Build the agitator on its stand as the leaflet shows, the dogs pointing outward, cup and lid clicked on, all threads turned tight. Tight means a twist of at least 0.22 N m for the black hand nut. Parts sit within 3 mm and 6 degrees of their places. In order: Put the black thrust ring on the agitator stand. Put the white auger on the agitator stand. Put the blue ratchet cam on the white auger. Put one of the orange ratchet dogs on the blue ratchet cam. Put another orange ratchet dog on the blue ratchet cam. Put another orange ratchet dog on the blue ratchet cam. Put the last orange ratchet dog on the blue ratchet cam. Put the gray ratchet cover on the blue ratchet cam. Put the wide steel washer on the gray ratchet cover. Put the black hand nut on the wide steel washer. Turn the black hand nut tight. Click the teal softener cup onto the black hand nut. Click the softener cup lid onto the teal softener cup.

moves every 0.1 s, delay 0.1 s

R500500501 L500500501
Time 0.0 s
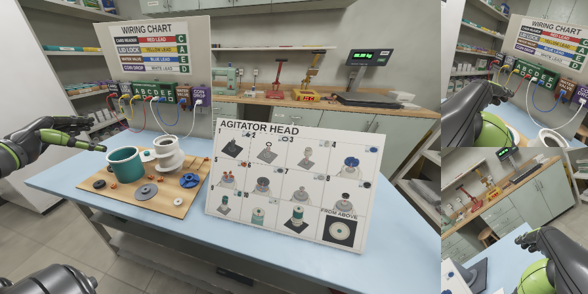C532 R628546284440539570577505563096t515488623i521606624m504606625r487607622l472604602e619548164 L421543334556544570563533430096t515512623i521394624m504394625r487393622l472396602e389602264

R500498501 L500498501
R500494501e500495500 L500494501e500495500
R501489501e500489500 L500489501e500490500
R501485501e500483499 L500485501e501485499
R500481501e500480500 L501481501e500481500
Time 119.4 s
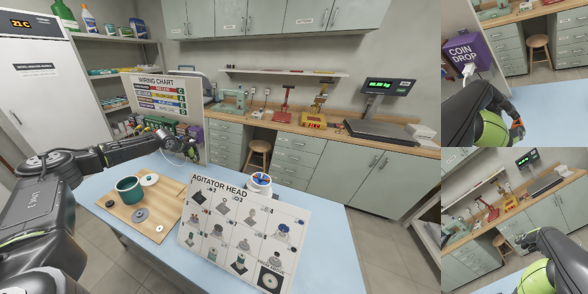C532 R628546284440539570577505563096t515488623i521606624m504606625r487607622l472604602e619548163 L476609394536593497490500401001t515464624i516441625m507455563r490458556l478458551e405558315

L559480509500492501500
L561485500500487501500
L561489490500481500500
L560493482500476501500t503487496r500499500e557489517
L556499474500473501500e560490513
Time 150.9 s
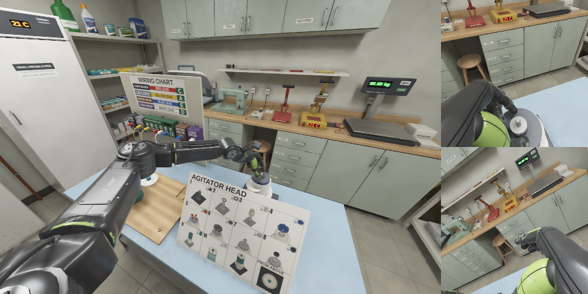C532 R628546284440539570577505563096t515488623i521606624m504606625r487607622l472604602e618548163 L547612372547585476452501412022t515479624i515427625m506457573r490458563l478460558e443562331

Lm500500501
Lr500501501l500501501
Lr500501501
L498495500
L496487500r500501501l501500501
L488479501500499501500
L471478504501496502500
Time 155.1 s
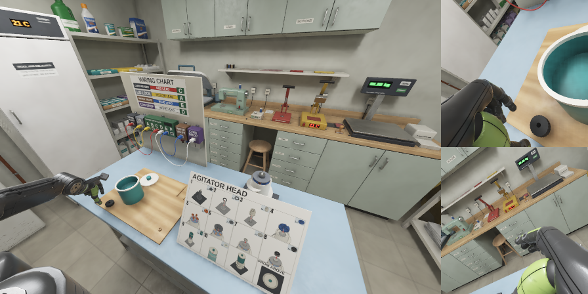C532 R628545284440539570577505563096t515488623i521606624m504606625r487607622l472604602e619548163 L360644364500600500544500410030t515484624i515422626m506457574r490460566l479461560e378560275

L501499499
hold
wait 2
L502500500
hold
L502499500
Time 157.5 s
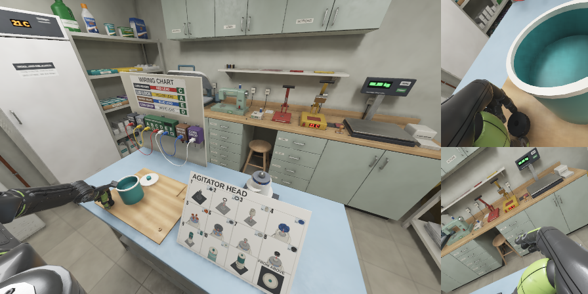C532 R628545284440539570577505563096t515488623i521606624m504606625r487607622l472604602e619548163 L363655366500600500544500410023t515479624i515427626m506457574r490460566l479461560e381561284

Lt500496500i500506500
Lt500496500i500503500
Lt501494499i501507498l500500499
Lt501487497i502514496m500500497r500500497l500500497
Lt502480495i503520494l501500497
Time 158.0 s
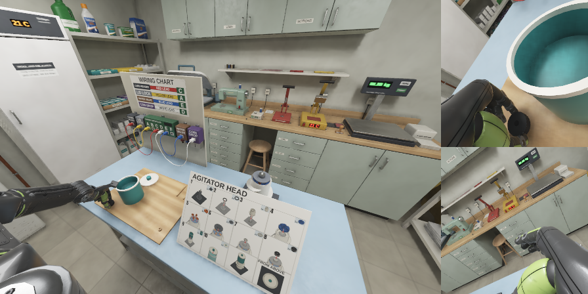C532 R628545284440539570577505563096t515488623i521606624m504606625r487607622l472604602e619548163 L363655366500600500544500410017t515476624i516431625m506457573r490460565l479461559e381561284

Lm500500497r500500497
Lt502480494i502520494m500500497r500500497l501499497
Lm500500497
Lm500500497r500500497l500500498
Lm500500497r500500497l500500498
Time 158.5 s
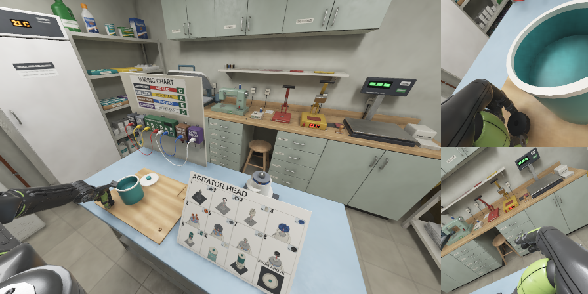C532 R628545284440539570577505563096t515488623i521606624m504606625r487607622l472604602e619548163 L363655366500600500544500410017t515476624i515432625m506456568r490460560l479460555e382561284

L501494500
L501486500m500500497r500499498l500499498
L500475499
L500464499
L502454499m500499498r499499499l500499499
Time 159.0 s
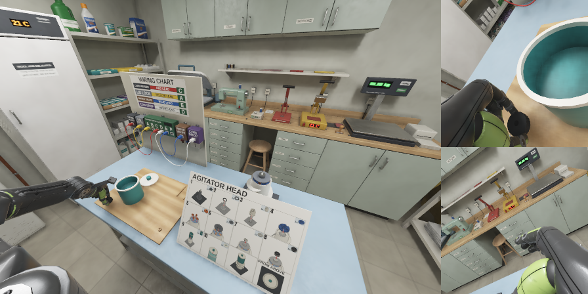C532 R628545284440539570577505563096t515488623i521606624m504606625r487607622l472604602e619548163 L363648366500600500545500410017t515476624i515432625m506456564r490459558l479459552e380560280

L507444500
L518443501500502500500
L533447504500507500500t501480495m500499500r500498499
L546456506499510500500
L554465507499510500500
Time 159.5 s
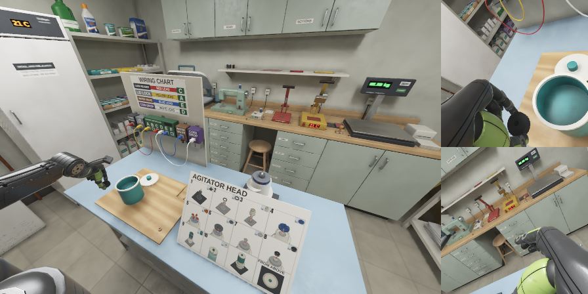C532 R628545284440539570577505563096t515488623i521606624m504606625r487607622l472604602e620548163 L373621367500600500539500408017t515476624i515432625m506455563r490458556l478458551e377558270

L558471508500510500500
L560475508500510500500
L561477508499510499500
L561478507499510499500
L562479506500510500500
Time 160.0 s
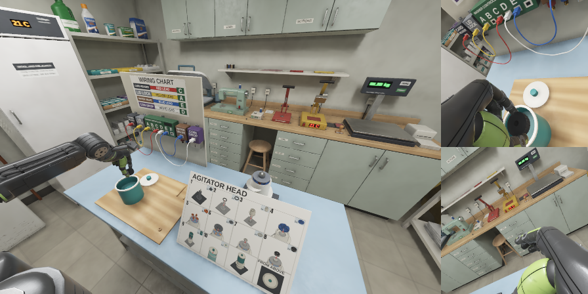C532 R628545284440539570577505563096t515488623i521606624m504606625r487607622l472604602e619548163 L407606371500600500520500402017t515476624i515432625m506455563r490457556l478458551e379557278

L563481506500510500500
L562482506500510499500
L562483505500512499500
L563484503500513500500e520496533
Re499497499 L563486503500513500500e522493534
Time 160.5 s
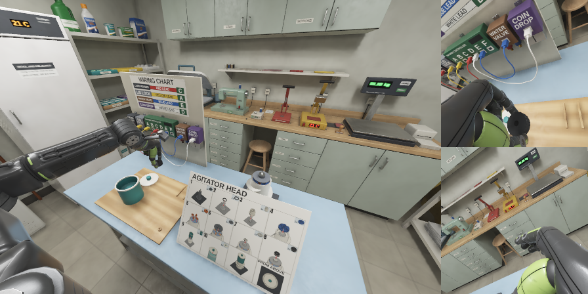C532 R628545284440539570577505563096t515488623i521606624m504606625r487607622l472604602e619548163 L437597374500600500501500400017t515476624i515432625m506455563r490457556l478458551e385557291

L563488502500513500500e526492534
L563490501500513499500e528493533
L564491500500513499500e532492533
L564494500500513500500
L563496499500513500500
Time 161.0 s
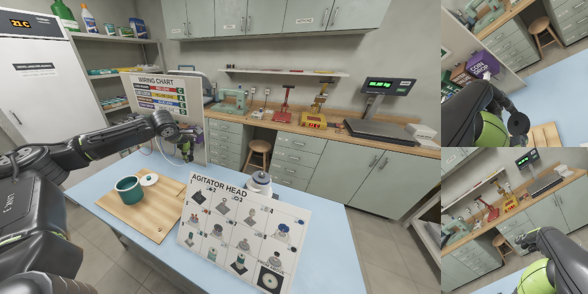C532 R628545284440539570577505563096t515488623i521606624m504606625r487607622l472604602e619548163 L475592375500600499475499403017t515476624i515432625m506455563r490457556l478458551e403552313

L563498498500511499500
L563501497501510499500
L563503496501510499500
L563504496500510499500e546497520
L562506496500510500500
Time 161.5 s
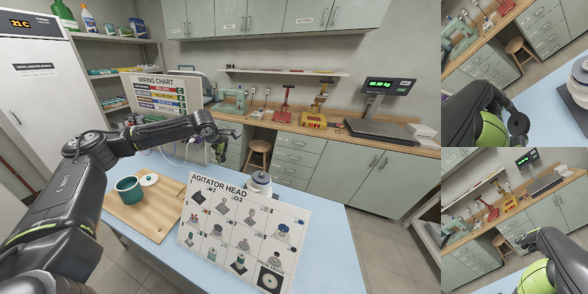C532 R628545284440539570577505563096t515488623i521606624m504606625r487607622l472604602e619548163 L506593374500600500458500409017t515476624i515432625m506455563r490457556l478458551e421552324

L562507495501510500500
L563507495501510499500
L558508496500510499500
L552510496500509499500e546503503
L538513497501507499500
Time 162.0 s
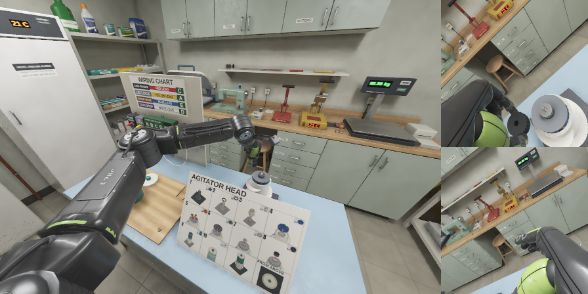C532 R628545283440539570577505563096t515488623i521606624m504606625r487607622l472604602e618547163 L542598372500600499441499420017t515476624i515432625m506455563r490457556l478458551e453553331

L520514498
L506513499
hold
L498500500500500500500
hold
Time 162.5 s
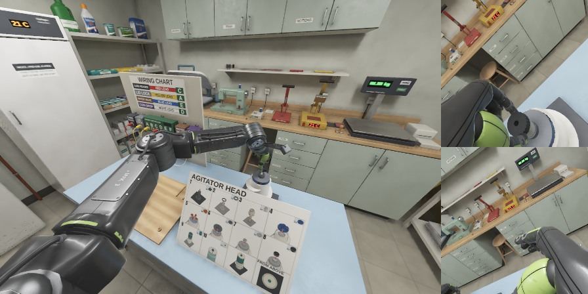C532 R628545283440539570577505563096t515488623i521606624m504606625r487607622l472604602e618547162 L548603372500600500438500422017t515476624i515432625m506455563r490457556l478458551e458555331

hold
L499500499
L498503499
L498505499
L498504499
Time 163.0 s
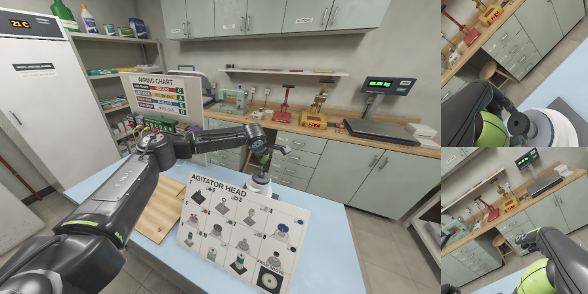C532 R628545284440539570577505563096t515488623i521606624m504606625r487607622l472604602e618547163 L548605372500600500438500422017t515476624i515432625m506455563r490457556l478458551e458556331

L498503500
L498504500
L498504500
L499504499
L499503499
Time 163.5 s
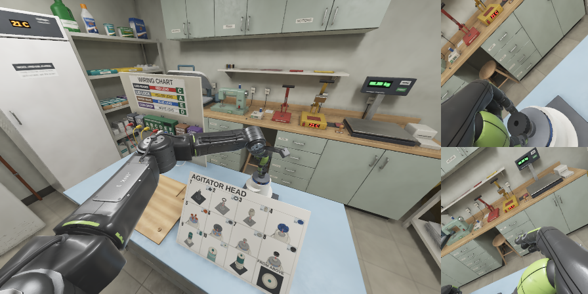C532 R628545284440539570577505563096t515488623i521606624m504606625r487607622l472604602e618547163 L547607372500600500438500421018t515476624i515432625m506455563r490457556l478458551e458557331

L499503499
L499503499
L499499500
hold
hold
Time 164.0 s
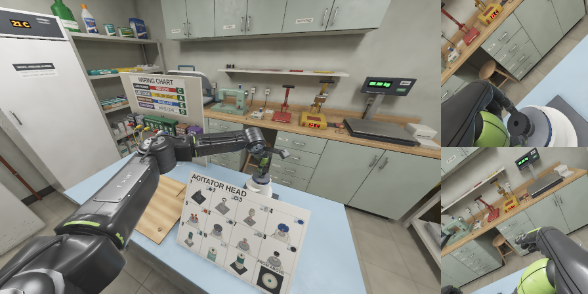C532 R628545284440539570577505563096t515488623i521606624m504606625r487607622l472604602e618548163 L548607372500600500438500422018t514476624i515432625m506455563r490457556l478458551e458558332

L499499499
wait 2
L499499499500518500500
L499499499500535500500
L498499500500541499500
L498499500501541499500
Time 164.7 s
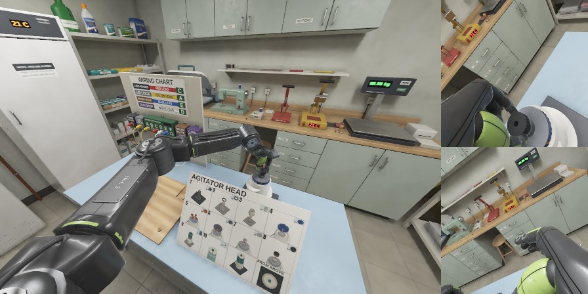C532 R628545284440539570577505563096t515488623i521606624m504606625r487607622l472604602e618547163 L548607371499600499413499451018t515476624i515432625m506455563r490457556l478458551e456561331

L499499499501542499500
L499499499501542499500
L499500499500539499500
L499500500501534500500
L499500499501528500500t500485497i502513497
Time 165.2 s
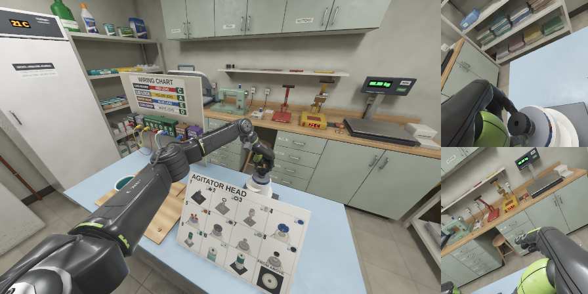C532 R628545283440539570577505563096t515488623i521606624m504606625r487607622l472604602e618547163 L548607372500600499401500515018t515476624i515432625m506455563r490457556l478458551e466565330

L498500499500517500500t500496499i501504499
L498500499t500501500i500499500
Lt500503500i500497500
L498500499501500500500t500505500i500495500m500500501
Lt499506500i500493500m500501505r500500503l500502504
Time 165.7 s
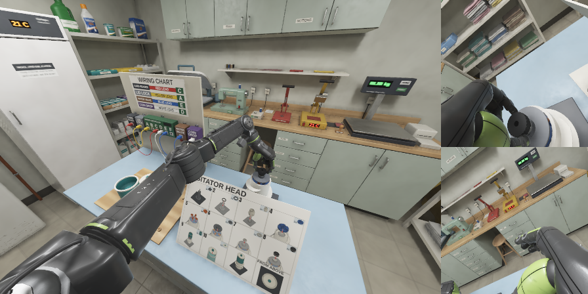C532 R628545284440539570577505563096t515488623i521606624m504606625r487607622l472604602e618547162 L548608372500600500406500535023t516480624i515429625m506455563r490457556l478458551e477563328

Lt499504500i500495500m500500506r500501504l500501503
Lt500501500m500500506r500502507l501502504
L498498499500499500500m500500505r500501504l501502503
L498498499500495500500t500499500m500501504r500500503l501501503
L498499500500492500500m500501504r500500502
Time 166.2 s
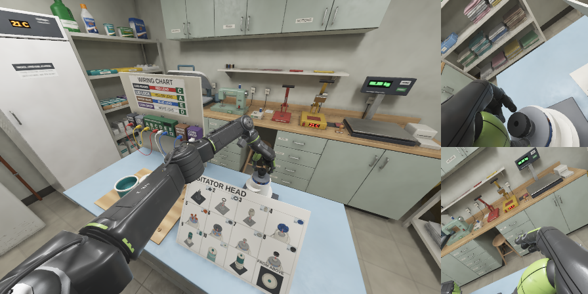C532 R628545283440539570577505563096t515488623i521606624m504606625r487607622l472604602e618547162 L548607372500600500406500534029t515483624i515424625m506455571r490459563l479461557e476563328

L498499500500490500500r500500502l500500502
L498498499500490500500e486498504
L499498499500490500500r500501501
L499498499500490500500r500501501
L499500499500490500500l500499501
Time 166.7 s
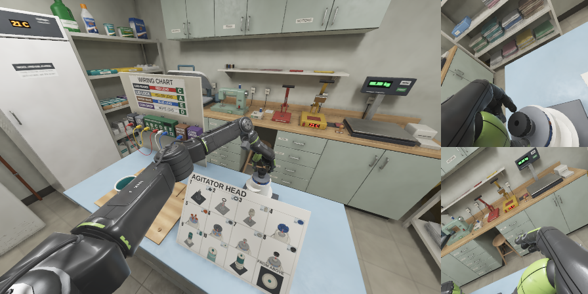C532 R628546283440539570577505563096t515488623i521606624m504606625r487607622l472604602e618547162 L548607371499600500401499514028t515483624i515424625m506456574r490459565l479462559e468564330

L498499499500489499500
L498499499500489499500
L498499500500490500500
L499499499500488500500
L499498500500477500500
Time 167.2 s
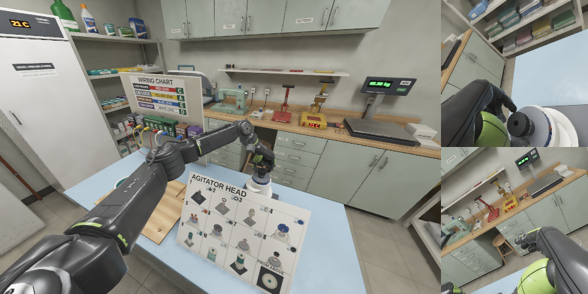C532 R628545283440539570577505563096t515488623i521606624m504606625r487607622l472604602e618547162 L548608372500600500400500496028t515483624i515424625m506456574r490460566l478461560e463564331

L499498500500465500500
L498498499500461500500
L498498498500460500500
L499499499500459499500
L500499499500457499500
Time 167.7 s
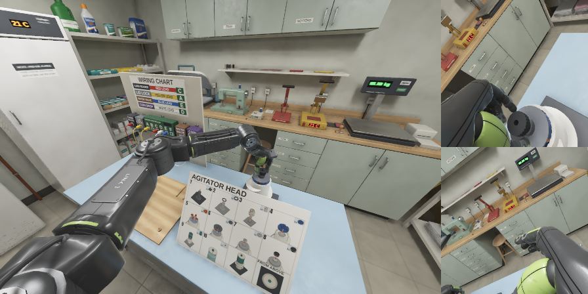C532 R628545283440539570577505563096t515488623i521606624m504606625r487607622l472604602e618547163 L547608372500600500427500432028t515483624i515424625m506456574r490460566l478461560e457558331

L500500499499451500500
L500499499499446500500
L499499500499444500500
L499499499499443501500e553497486
L498500499499443501500
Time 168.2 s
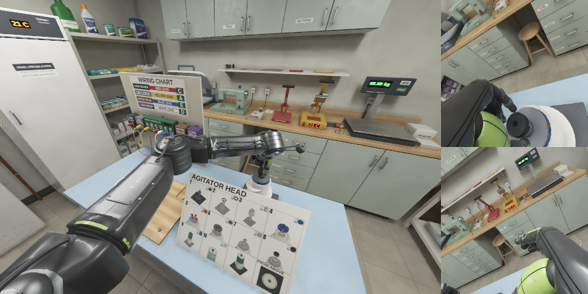C532 R628545284440539570577505563096t515488623i521606624m504606625r487607622l472604602e618547163 L548607372501600499515499401028t515483624i515424625m506456574r490460566l478461560e476556328

L498499498500454501500
L498500497499475501500
hold
hold
Lt500495500i500505500
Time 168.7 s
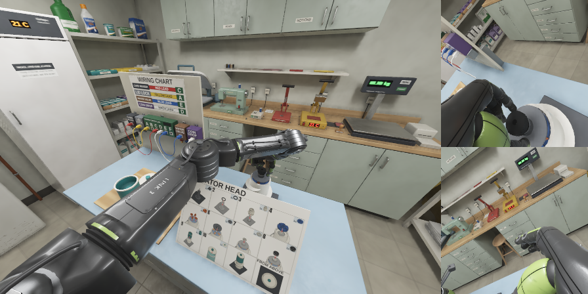C532 R627545284440539570577505563096t515488623i521606624m504606625r487607622l472604602e618548163 L547607372500600500555500416028t515483624i515424625m506456574r490460566l478461560e488556323

hold
Lt500495500
Lt500496500i500504500
Lt500496500i500499500
Lt500496500i500499500
Lt500498499i501503499
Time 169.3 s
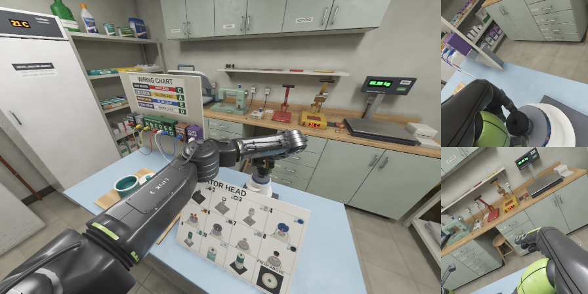C532 R628545284440539570577505563096t515488623i521606624m504606625r487607622l472604602e618548163 L547607371500600499554500416019t515476625i515427625m506456574r490460566l478461560e489556323

Lt500491498i501512498m500500498r500500499l501500498
Lt501483495i502518496m500500497r500500497
Lt501480494i502520495m500500497l501500497
Lm500500497r500500497
Lm500500497r500500497l501500498
L499498500501510500500m500500497r500500497l500500498
L499498500501531500500m500500497r500500497l500500498
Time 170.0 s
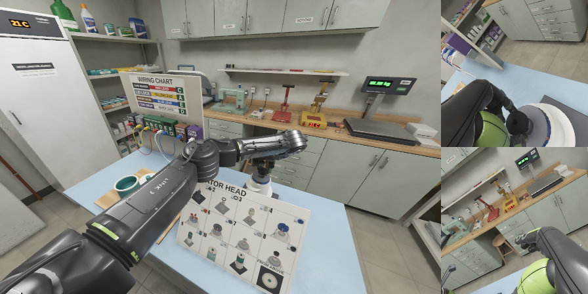C532 R628545284440539570577505563096t515488623i521606624m504606625r487607622l472604602e618548163 L547607372500600500553500415016t516474624i515429625m506456569r490460561l479461556e487556324

L498498500500548499500e452496519
Re500499499 L498497500500555499500m500500497r500499497l500499498
L498497500500555499500e453500511
L499497500501555499500m500500497l500499498
Re501500502 L499497500501553499500e467502504
